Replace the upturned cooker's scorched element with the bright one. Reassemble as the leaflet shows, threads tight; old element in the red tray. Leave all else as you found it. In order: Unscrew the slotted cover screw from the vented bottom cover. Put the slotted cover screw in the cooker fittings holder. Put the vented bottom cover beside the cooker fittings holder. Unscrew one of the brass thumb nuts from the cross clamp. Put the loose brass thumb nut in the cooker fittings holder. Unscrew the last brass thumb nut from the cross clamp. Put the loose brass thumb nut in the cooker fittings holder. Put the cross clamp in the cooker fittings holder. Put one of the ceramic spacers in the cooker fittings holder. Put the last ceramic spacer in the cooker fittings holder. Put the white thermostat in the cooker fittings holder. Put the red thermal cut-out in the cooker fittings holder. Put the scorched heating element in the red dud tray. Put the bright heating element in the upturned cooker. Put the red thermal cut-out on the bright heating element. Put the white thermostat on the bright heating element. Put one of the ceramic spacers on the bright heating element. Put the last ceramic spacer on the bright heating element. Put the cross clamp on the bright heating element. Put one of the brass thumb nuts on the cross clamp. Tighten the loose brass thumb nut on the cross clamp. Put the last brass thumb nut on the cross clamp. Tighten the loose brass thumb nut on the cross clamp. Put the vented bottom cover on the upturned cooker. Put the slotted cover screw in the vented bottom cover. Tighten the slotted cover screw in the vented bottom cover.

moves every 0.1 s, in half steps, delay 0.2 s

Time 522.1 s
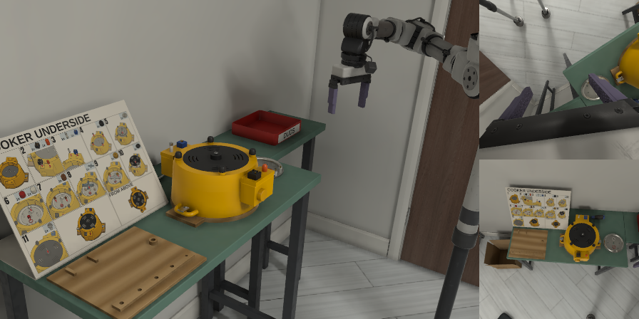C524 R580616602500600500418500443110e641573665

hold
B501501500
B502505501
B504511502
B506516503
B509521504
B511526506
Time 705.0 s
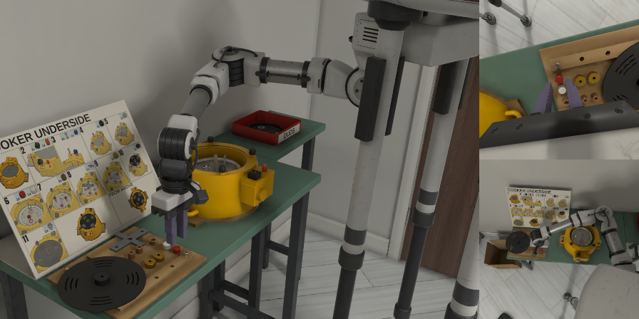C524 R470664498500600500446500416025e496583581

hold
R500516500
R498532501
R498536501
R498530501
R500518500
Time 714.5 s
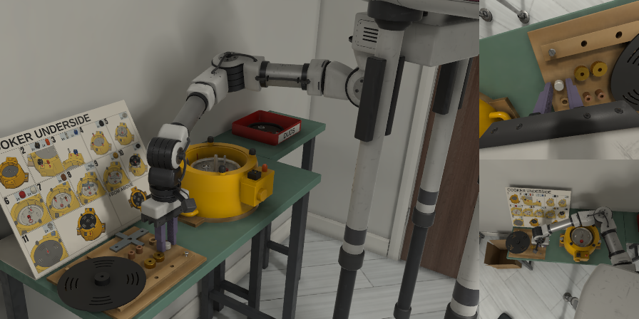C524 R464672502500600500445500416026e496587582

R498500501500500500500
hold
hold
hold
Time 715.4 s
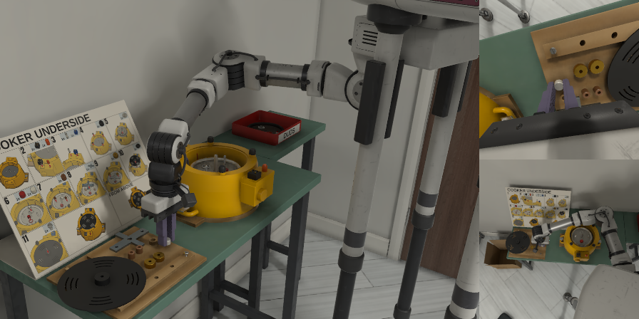C524 R464665502500600500446500416016e497582584

R518408568
R523426590
R527444602
R530462611
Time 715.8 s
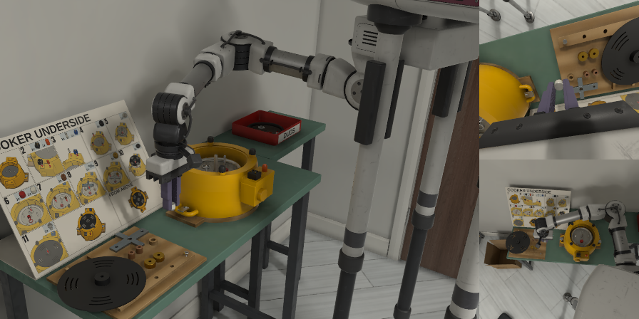C524 R466644513500600499446499416016e504571597

R530474616
R530480619502500499500
R530482619
R530488619
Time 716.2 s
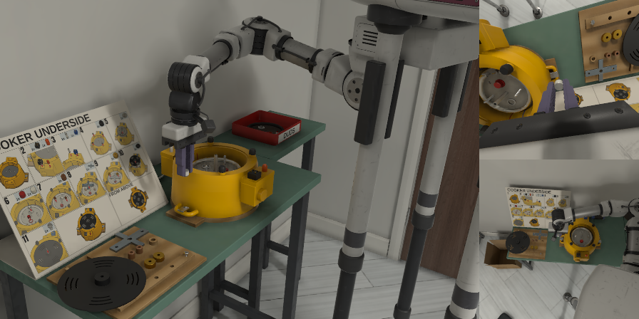C524 R473636536500600499446499416016e520567616

R529496617
R527518606
R522540589
R513552552
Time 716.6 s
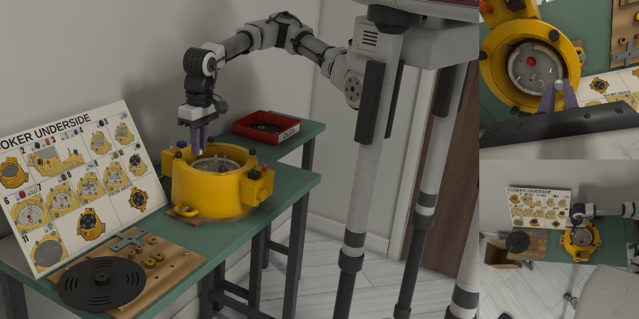C524 R479634561500600500446500416016e539567631

R504548519
R500530500
hold
hold
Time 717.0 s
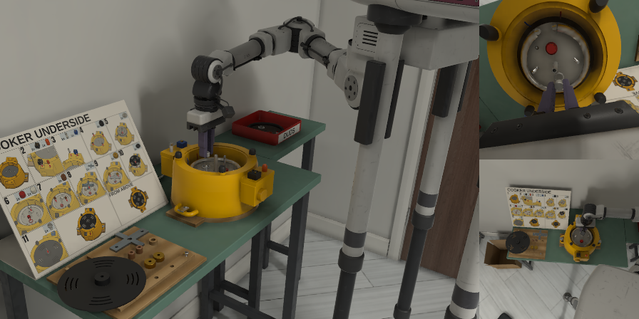C524 R481643570500600500446500416016e544571634

hold
R500500500
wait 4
R500510500
R501518502
R501520502
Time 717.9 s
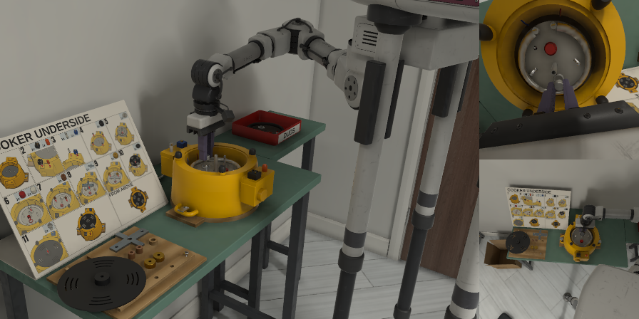C524 R481645570500600500446500416016e543572634

R501516502
R500512500
R498506501
R498504501
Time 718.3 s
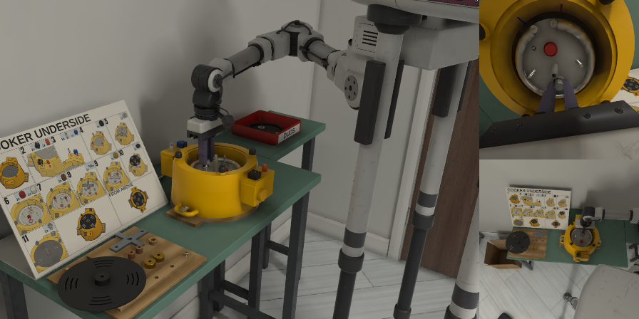C524 R482648570500600500446500416016e543573634

R498504501
R498506501
R500508500
hold
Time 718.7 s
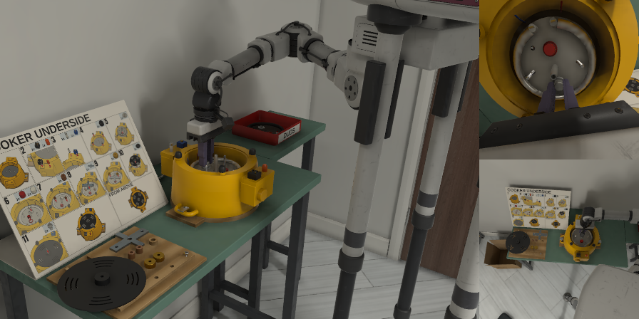C524 R481650570500600500446500416016e543574634

hold
hold
R500502500500500500510
hold
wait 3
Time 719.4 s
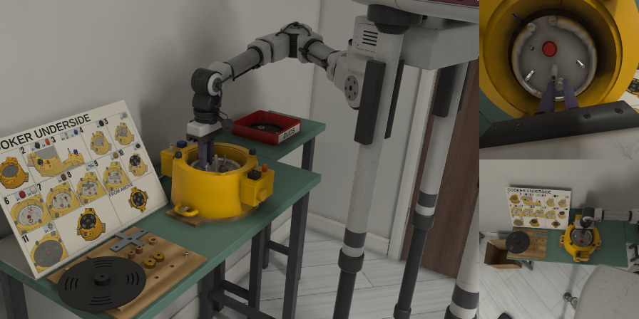C524 R481650570500600500446500416016e543574634

hold
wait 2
R500476500
R500452496500502500497
R490432474500516500500
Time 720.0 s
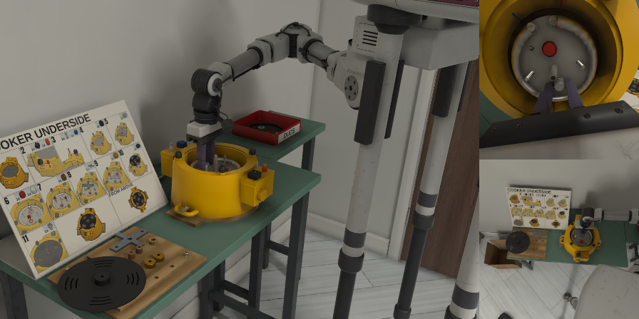C524 R481650570500600500446500416026e543574634

R477430446500532500500
R462450416500552500500
R453478391500566500500
R450500381499572498500
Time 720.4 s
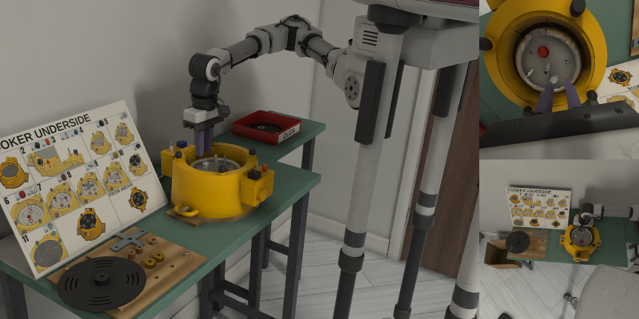C524 R479638565500600500436500423023e539568631

R447512381500572500500
R448518382498572501500
R450518381498574501500
R448520382498574501500
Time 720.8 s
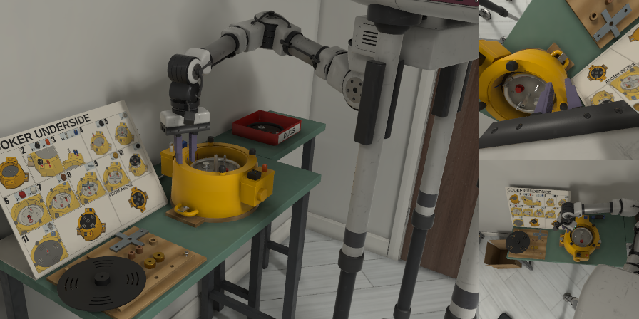C524 R469637542501600500407501462023e519565615

R448524382499572503500
R450536386499570503500
R453552396498564501500
R460576417498552501500
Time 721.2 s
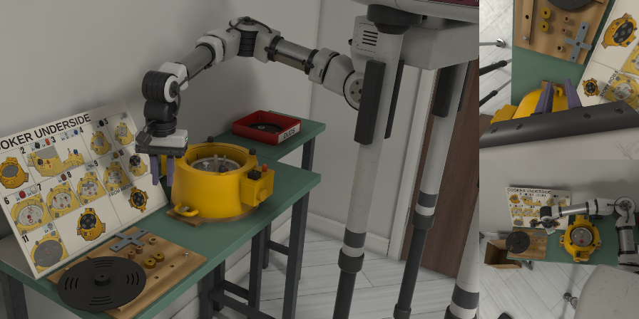C524 R457642514500600500402500520023e500568588

R470592439498538501500
R483584466500522500500
R492564486498510501500
R496536500499504503500
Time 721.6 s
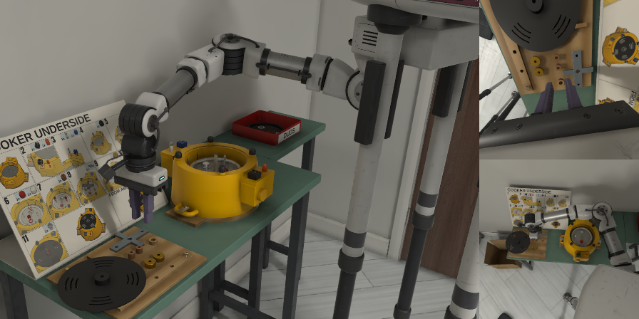C524 R450658498501600500415501552023e493578572

hold
hold
hold
hold
